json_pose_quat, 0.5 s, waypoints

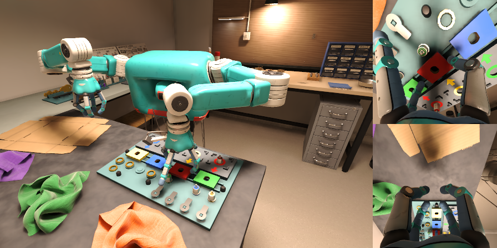R 446 -123 952, 1 -1 -100, -58 82 -1, 32, tips 0 -23 123, 23 0 123, 0 23 123, -23 0 123. L 501 243 844, 0 0 -100, -16 -99 0, 68, tips 0 40 123, 96 0 109, 0 -41 123, -96 0 109. Base. Camera 919 432 1221, -83 -33 -46, -36 93 -3
{"right": {"position": [0.446, -0.123, 0.952], "rotation": [0.004, -0.303, 0.953, -0.006], "gripper": 0.032, "thumb": [0.000, -0.023, 0.123], "index": [0.023, 0.000, 0.123], "middle": [0.000, 0.023, 0.123], "ring": [-0.023, 0.000, 0.123]}, "left": {"position": [0.501, 0.243, 0.844], "rotation": [0.001, -0.997, 0.080, -0.002], "gripper": 0.068, "thumb": [0.000, 0.040, 0.123], "index": [0.096, 0.000, 0.109], "middle": [0.000, -0.041, 0.123], "ring": [-0.096, 0.000, 0.109]}, "base": [0.000, 0.000, 0.000]}

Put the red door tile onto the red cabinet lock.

{"right": {"gripper": 0.033}, "left": {"position": [0.502, 0.244, 0.832], "rotation": [0.001, -0.997, 0.076, -0.001], "index": [0.097, 0.000, 0.108]}}
